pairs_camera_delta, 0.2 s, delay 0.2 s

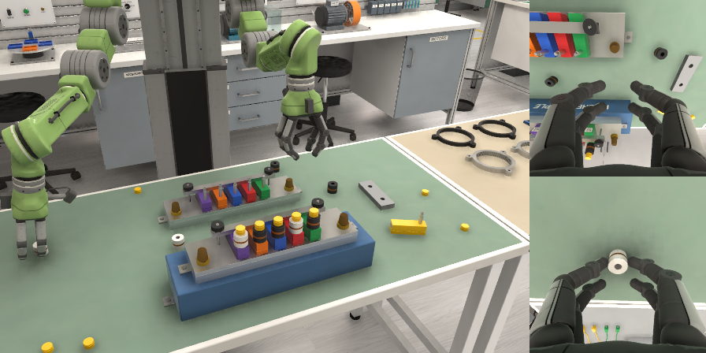R -516 153 1004, -19 88 43, 44 47 -77, 26, tips 19 -20 146, 18 22 147, -18 27 147, -18 -27 146. L 90 -63 1092, 5 91 40, 93 -18 31, 34, tips 19 25 147, 18 -25 147, -18 -25 146, -18 25 147. Base. Camera 680, 0 -85 -52

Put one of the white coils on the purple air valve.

R: position x=+0 y=+0 z=+0 grip=-17 thumb thumb_x=-1 thumb_y=+1 thumb_z=+0 index index_x=+0 index_y=-9 index_z=-2 middle middle_x=+0 middle_y=+0 middle_z=+0 ring ring_x=+0 ring_y=+0 ring_z=+0 | L: position x=+0 y=+0 z=+0 grip=-1 thumb thumb_x=+0 thumb_y=+0 thumb_z=+0 index index_x=+0 index_y=+0 index_z=+0 middle middle_x=+0 middle_y=+0 middle_z=+0 ring ring_x=+0 ring_y=-1 ring_z=+0
